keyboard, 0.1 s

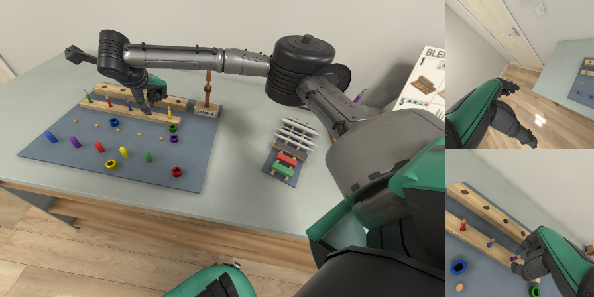R -184 354 440, -3 100 0, 16 0 99, 10, tips 15 29 124, 15 65 125, 7 43 74, -10 40 66, -21 39 60. L -450 -85 94, 0 100 0, 76 0 -65, 96, tips 15 12 123, 21 -106 124, 4 -106 125, -13 -107 122, -28 -104 102. Base. Head -32 39. Camera 1204, 9 76 64, 99 -12 0

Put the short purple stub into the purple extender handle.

R> x7
